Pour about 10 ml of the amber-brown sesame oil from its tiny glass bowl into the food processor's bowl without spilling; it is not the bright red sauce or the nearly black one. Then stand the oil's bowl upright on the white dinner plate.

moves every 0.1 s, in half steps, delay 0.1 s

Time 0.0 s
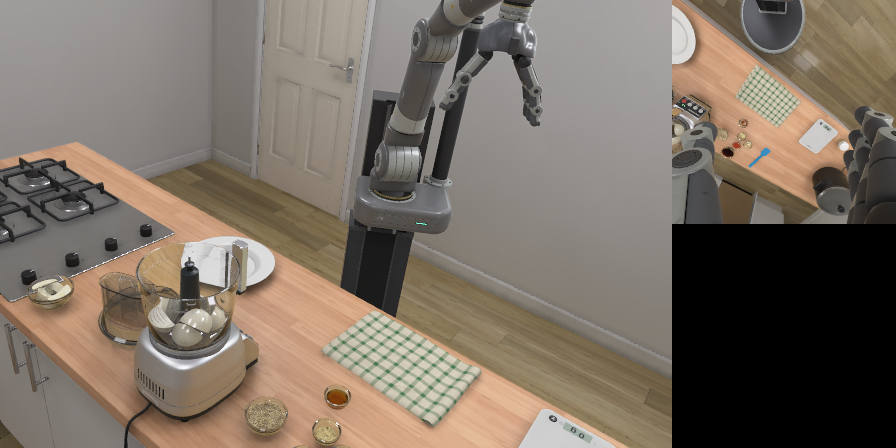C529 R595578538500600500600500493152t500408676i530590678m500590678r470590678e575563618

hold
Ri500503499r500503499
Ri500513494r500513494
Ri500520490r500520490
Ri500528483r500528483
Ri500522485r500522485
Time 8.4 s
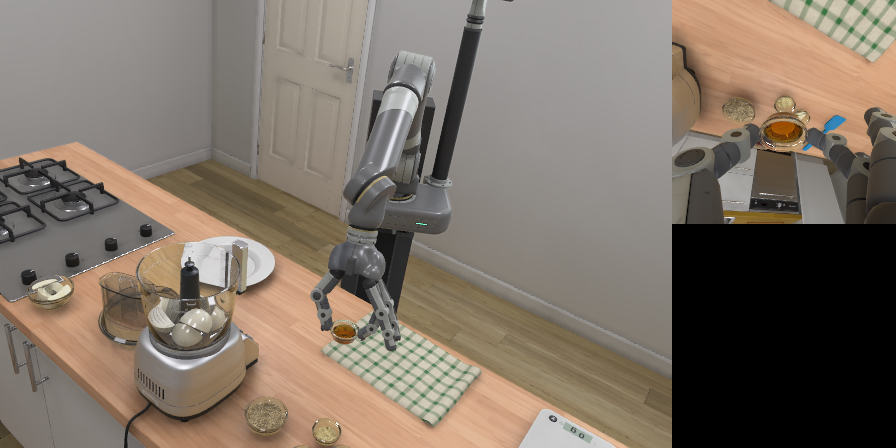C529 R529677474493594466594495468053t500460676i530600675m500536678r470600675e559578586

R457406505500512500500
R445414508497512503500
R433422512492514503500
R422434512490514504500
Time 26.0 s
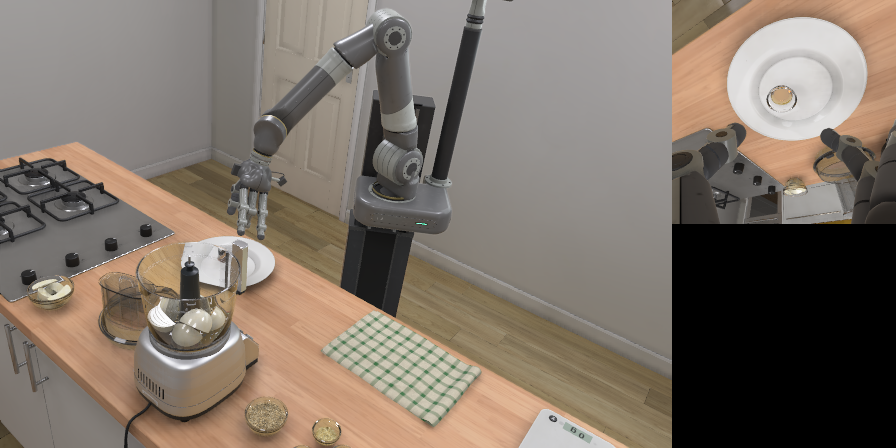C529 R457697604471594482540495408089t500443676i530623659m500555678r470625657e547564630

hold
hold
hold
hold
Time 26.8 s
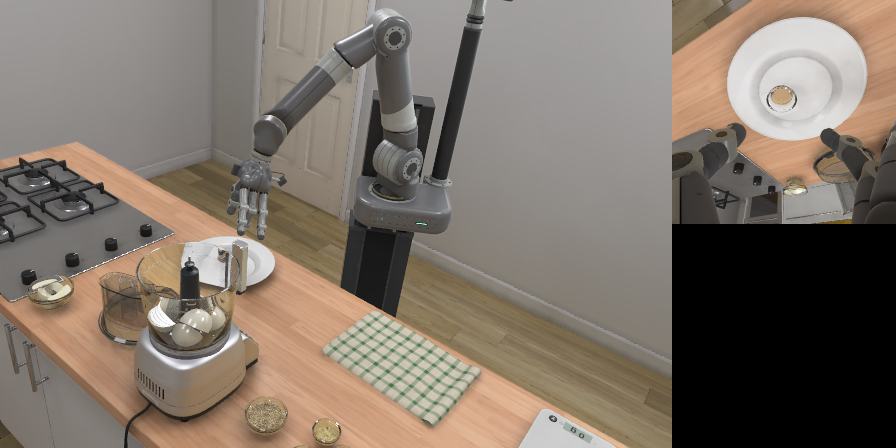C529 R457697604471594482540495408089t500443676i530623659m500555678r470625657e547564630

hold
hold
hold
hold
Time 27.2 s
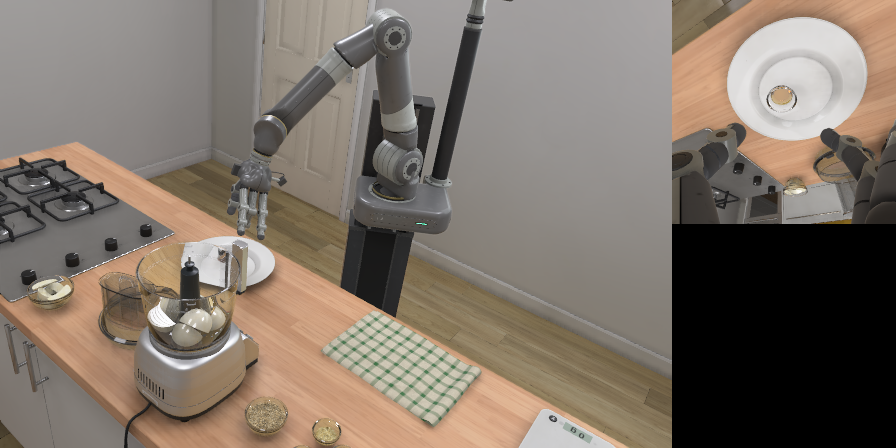C529 R457697604471594482540495408089t500443676i530623659m500555678r470625657e547564630

hold
hold
hold
hold
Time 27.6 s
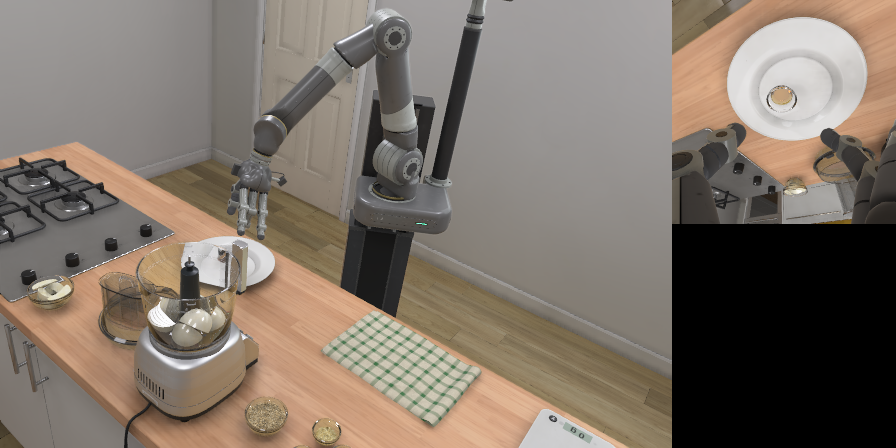C529 R457697604471594482540495408089t500443676i530623659m500555678r470625657e547564630

hold
hold
hold
hold
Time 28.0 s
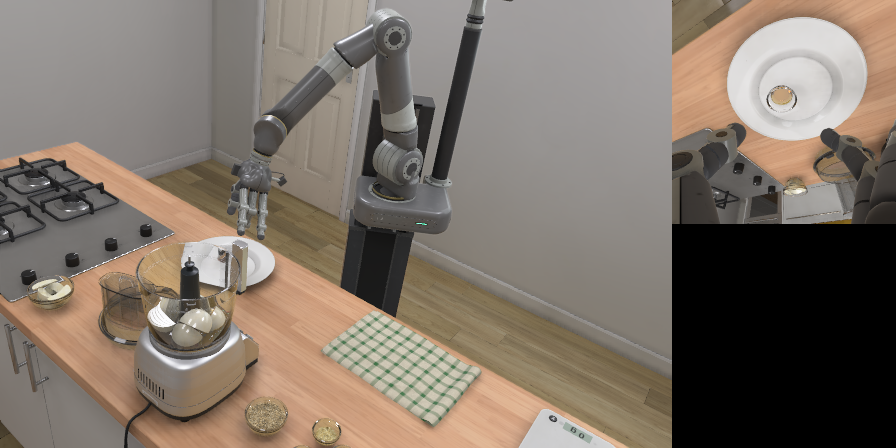C529 R457697604471594482540495408089t500443676i530623659m500555678r470625657e547564630

hold
hold
hold
hold
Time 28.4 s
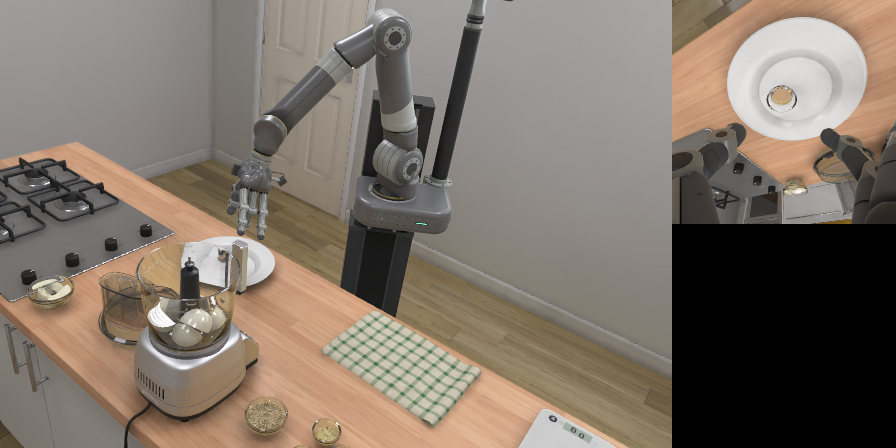C529 R457697604471594482540495408089t500443676i530623659m500555678r470625657e547564630

hold
hold
hold
hold
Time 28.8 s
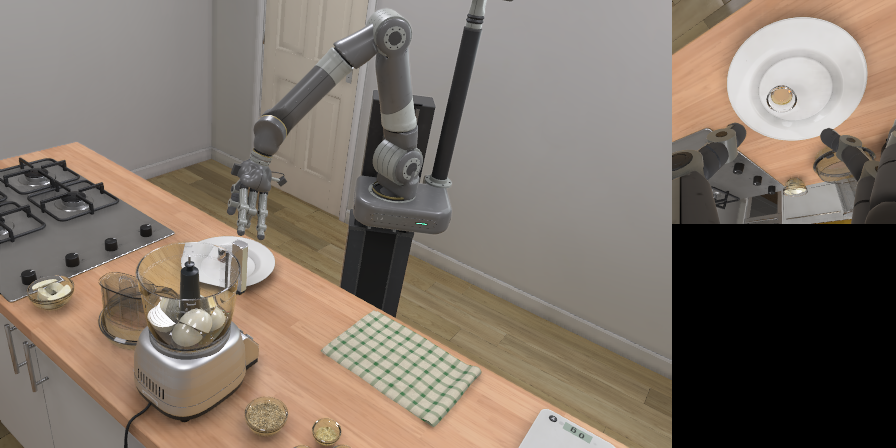C529 R457697604471594482540495408089t500443676i530623659m500555678r470625657e547564630

hold
hold
hold
hold
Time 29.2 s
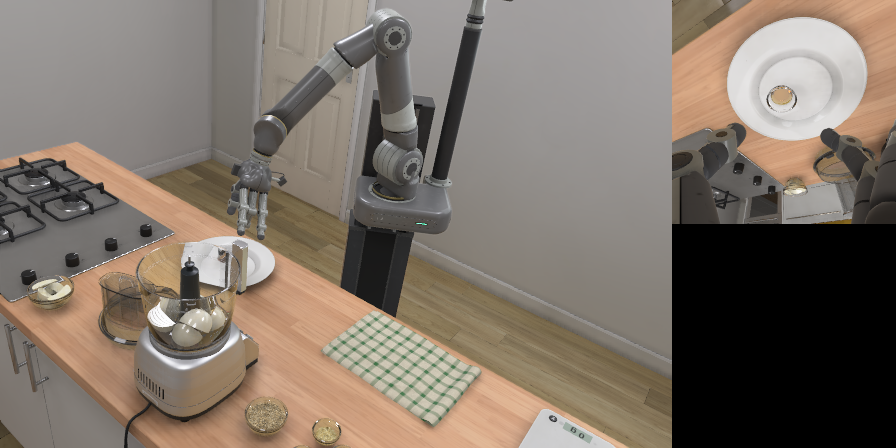C529 R457697604471594482540495408089t500443676i530623659m500555678r470625657e547564630

hold
hold
hold
hold
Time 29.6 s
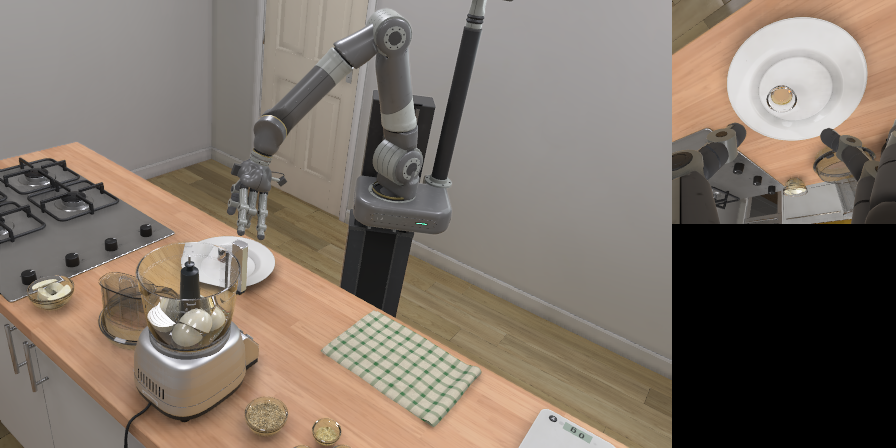C529 R457697604471594482540495408089t500443676i530623659m500555678r470625657e547564630

hold
hold
hold
hold
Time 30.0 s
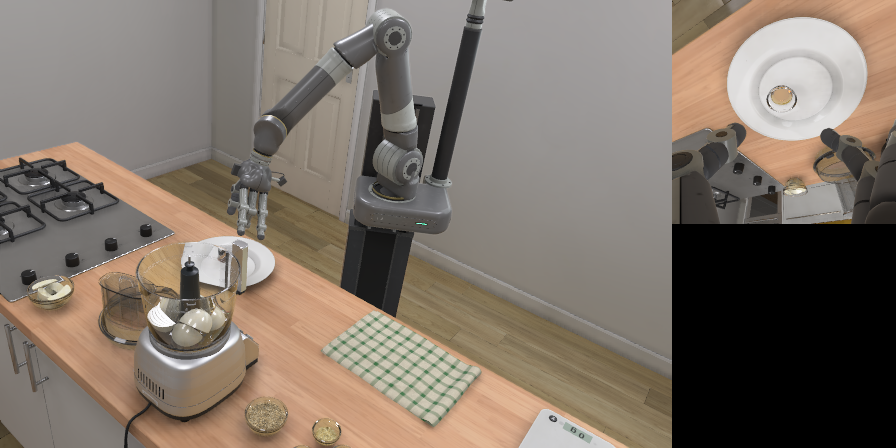C529 R457697604471594482540495408089t500443676i530623659m500555678r470625657e547564630

done
